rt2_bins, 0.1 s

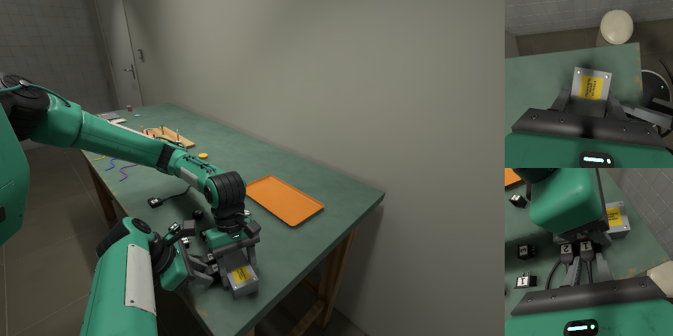R 461 113 20, 58 26 -77, 41 -91 0, 28. L 542 109 22, 14 -31 -94, -92 -38 -1, 60. Camera 540 -264 510, 6 88 -48, 100 -6 2

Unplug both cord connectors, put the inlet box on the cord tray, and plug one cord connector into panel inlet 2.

0 129 128 128 128 128 128 189 128 128 128 128 128 128 146
